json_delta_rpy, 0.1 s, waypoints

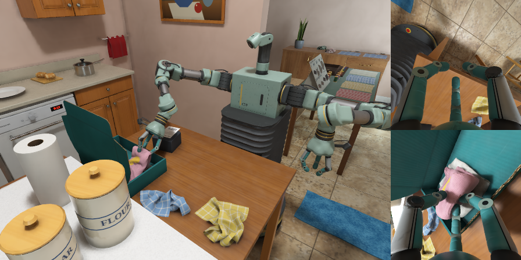R 667 -266 98, 72 -4 -69, -69 4 -72, 23, tips 0 -29 147, 13 8 147, -13 8 147. L 372 400 120, 0 0 -100, 51 86 0, 30, tips 0 23 146, 20 -12 146, -20 -12 147. Base. Camera 1215 463 710, -69 -53 -50, -61 80 -1

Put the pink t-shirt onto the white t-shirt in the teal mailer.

{"right": {"position": {"x": -0.7, "y": -0.3, "z": 0.2}, "grip": 0.28, "thumb": {"thumb_x": 0.0, "thumb_y": -27.2, "thumb_z": -0.2}, "index": {"index_x": 0.5, "index_y": -0.1, "index_z": 0.0}, "middle": {"middle_x": -0.6, "middle_y": 0.0, "middle_z": 0.0}}, "left": {"position": {"x": 0.1, "y": 0.2, "z": -0.4}, "rotation": {"roll": 0.2, "pitch": 0.2, "yaw": 0.4}, "thumb": {"thumb_x": 0.0, "thumb_y": 0.1, "thumb_z": 0.0}, "index": {"index_x": -0.8, "index_y": 0.5, "index_z": 0.7}, "middle": {"middle_x": 0.3, "middle_y": 0.6, "middle_z": 0.1}}, "base": {"forward": 0.1, "left": 0.0, "turn_left": 0.0}}
